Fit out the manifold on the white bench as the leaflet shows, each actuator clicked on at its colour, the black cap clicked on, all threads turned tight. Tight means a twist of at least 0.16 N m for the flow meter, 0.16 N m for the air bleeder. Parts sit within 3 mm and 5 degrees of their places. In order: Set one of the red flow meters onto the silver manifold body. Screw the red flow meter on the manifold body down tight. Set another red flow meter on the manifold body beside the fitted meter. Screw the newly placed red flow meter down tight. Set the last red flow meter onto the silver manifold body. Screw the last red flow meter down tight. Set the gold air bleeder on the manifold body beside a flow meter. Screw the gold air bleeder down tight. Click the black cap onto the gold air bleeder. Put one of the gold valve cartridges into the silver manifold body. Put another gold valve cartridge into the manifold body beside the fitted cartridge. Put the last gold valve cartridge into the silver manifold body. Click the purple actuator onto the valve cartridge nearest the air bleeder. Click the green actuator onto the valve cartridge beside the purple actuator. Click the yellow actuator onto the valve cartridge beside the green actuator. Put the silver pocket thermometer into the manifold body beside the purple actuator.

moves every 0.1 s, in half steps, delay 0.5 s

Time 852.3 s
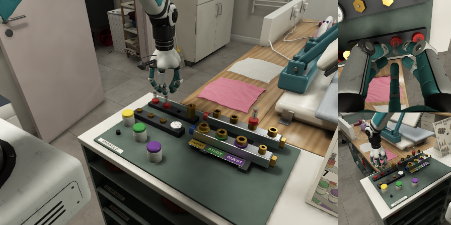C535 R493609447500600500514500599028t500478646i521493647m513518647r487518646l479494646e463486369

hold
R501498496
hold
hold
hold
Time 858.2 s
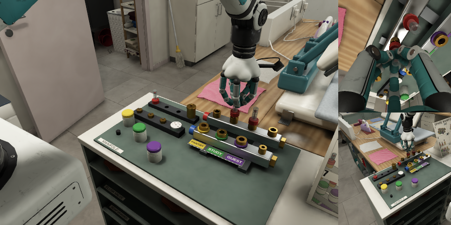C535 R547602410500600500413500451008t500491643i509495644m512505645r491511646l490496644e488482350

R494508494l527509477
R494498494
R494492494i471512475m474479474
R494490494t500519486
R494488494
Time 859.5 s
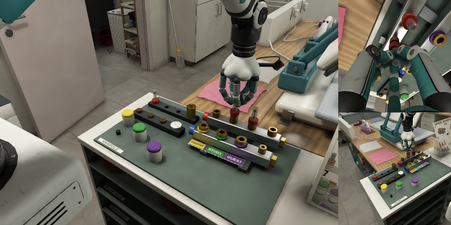C535 R547601410500600500413500451009t500491643i509495645m513504645r491511646l490496644e487481349

Rr518480482l520504486
hold
Rl520503486
R497500499m477487483
R496502499
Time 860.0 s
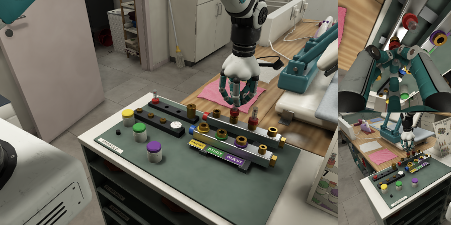C535 R547601410500600500413500451009t500491644i509495645m513505645r490511646l490496644e487481350

R494502500
R496502499l520503487
R497502497500506500500
R499504498500534500500
R499504498500566500500t500514490i477510481m475485480r520478478l523504483
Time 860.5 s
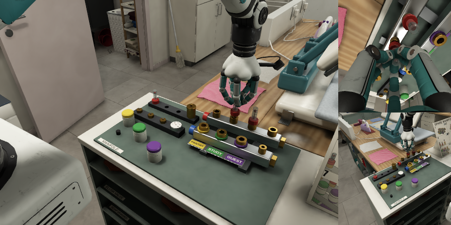C535 R547601410500600500413500451009t500491644i509495645m513505645r490511646l490496644e487481350

R499504498500582500500t500517488i474511478m474482477r522475475l525505480
R499504498500586500500t500519486i471512475m472480474r523473472l528505477
R500506500500586500500
R500506500502586499500r524473471
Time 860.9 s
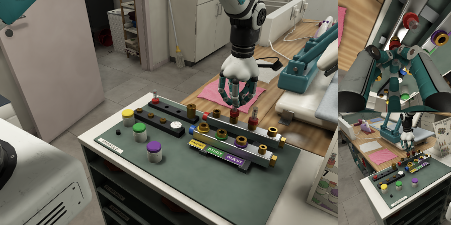C535 R547602410500600500411500455009t500491644i509495645m512505645r490511647l490496644e487482350

R499508498502586499500i471512475m472480473
R499510498501580502500m471480473r524472471
R499514498501550502500t500519486i471512474r524472470l528505477
R497518499500520500500i470512474
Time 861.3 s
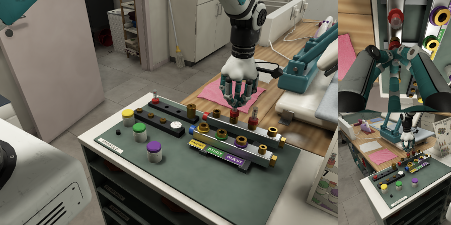C535 R547602410500600500401500513009t500491643i509495644m512505645r491511646l491496644e488482350

R497518499l529505477
Rm474478473r522471471l528510476
hold
hold
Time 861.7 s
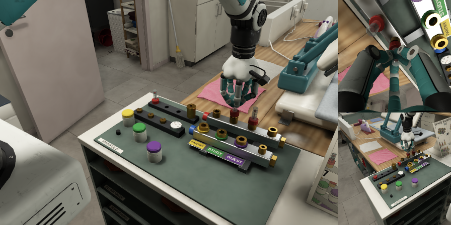C535 R547602410500600500424500565008t500491643i509495644m512504645r491511646l491496644e488483350

R497506499
R497496499
R497492499i470512473l528509475
R497490499
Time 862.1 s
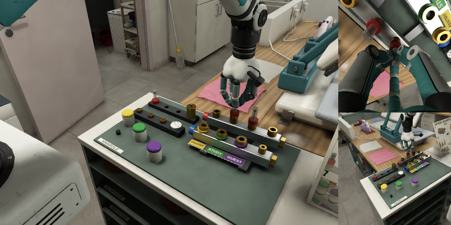C535 R547602410500600500427500568008t500491643i509494644m513504645r491511646l491496643e488483350

hold
R499492498
Rt500515490i476511481m477483480r518476478l522508483
Rt500513492i478510484m479485483r517478481l520507486
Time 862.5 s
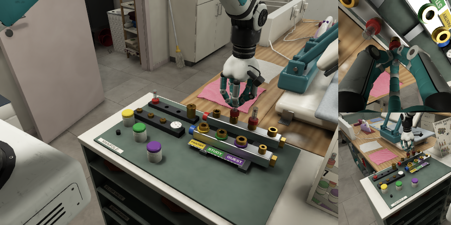C535 R547602410500600500427500568009t500491643i509494644m513504645r491511646l491497644e488482350

hold
Rl520507485
R497498497t500513491i478510483r517478481
Rt500512492i479509484m480485484r516479482l519506486
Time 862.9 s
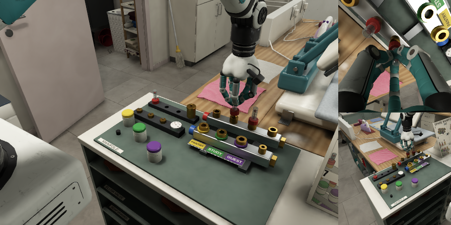C535 R547601411500600500427500568009t500491643i509494644m513504645r491511646l491497643e487481350

Ri480509485m480486484r516479483
Rt500511493m480486485l518506487
Rr515480484
Ri481509486m481486485
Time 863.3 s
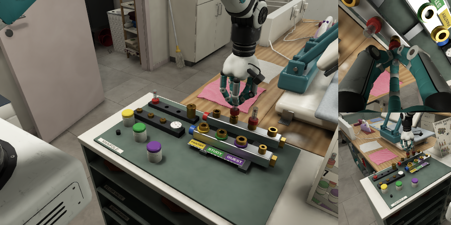C535 R547601411500600500427500568009t500491644i509494645m513504645r491512647l490497644e487481350

Rl517506488
R498502501r515481484
R498504501t500510493m481487485
hold
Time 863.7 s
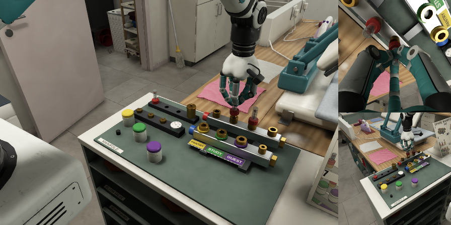C535 R547601410500600500427500568009t500491644i509494645m513505645r491512647l490497644e487481350

R499502498500480500500
R497504499500448500500
R496504499500424500500t500512492i479509484m480485484r517479482l519507486
R496504499500416500500t500515490i476510481m478482480r519476478l523508482
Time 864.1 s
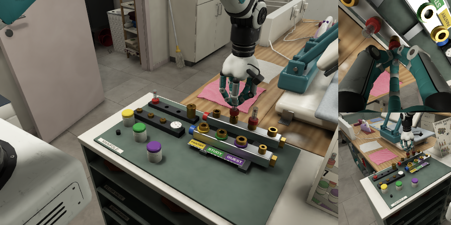C535 R547601411500600500427500568009t500491644i509495645m513505645r491512647l490497644e487481350

R495504497500414500500t500517488i473511477m476480476r521474474l526509479
R495506497500414500500t500518487i472512476m475479475r521473473l527509477
R493506498501414502500
R492508496501414502500
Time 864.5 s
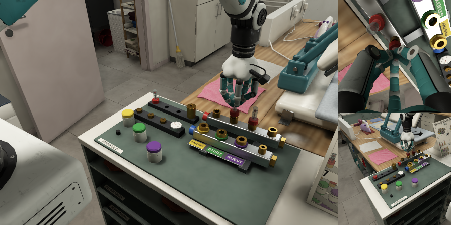C535 R547602411500600500409500541009t500491644i509494645m513505645r491512647l490497644e488482350

R494512495500434500500t500518487i471512475m475479475
R494516495500466500500m475478474r521472472l527509477
R495518497r522472472
Rt500519486i470512474l527509476
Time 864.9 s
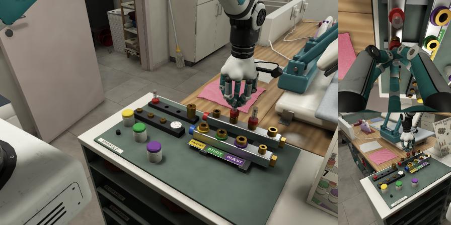C535 R546602411500600500402500480009t500491643i509494645m513504645r491511646l491497644e487482350

Rm474478473r521471472
hold
Rr521471471l528509476
R492510496i470513473
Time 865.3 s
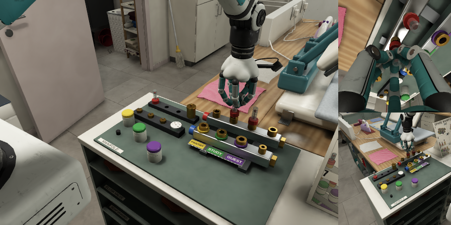C535 R547602411501600500413501451009t500491643i509494645m513504645r492511646l491497644e488482350

R492500496
R492494494
R493494492
hold
R494496494
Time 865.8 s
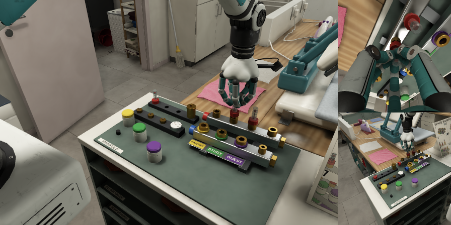C535 R547602411500600500413500451009t500491643i509494645m513504645r492511646l491497643e488482350

R494498495500520500500
R497500497500552500500
R497502499501576502500
R497502499501586502500
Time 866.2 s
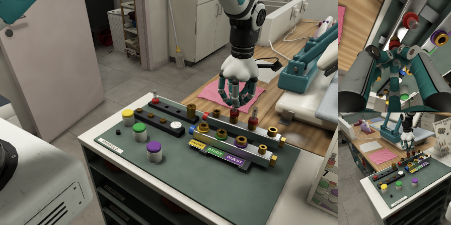C535 R546602410500600500413500451009t500491643i509494645m513504645r491511646l491497644e487481350

R497504499500586500500
R497504499498586501500
R497506499499586503500
R501506497501586502500
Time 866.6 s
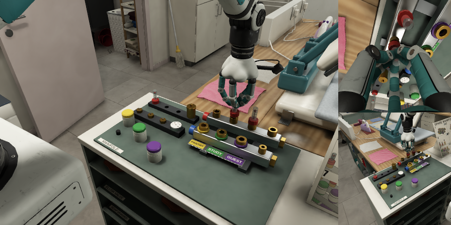C535 R546602410500600501402501481009t500491643i509494645m513504645r491511646l491497643e487481350

R501510496500568500500
R501514496500534500500
R499516496500510500500
Rm473478473l528508476
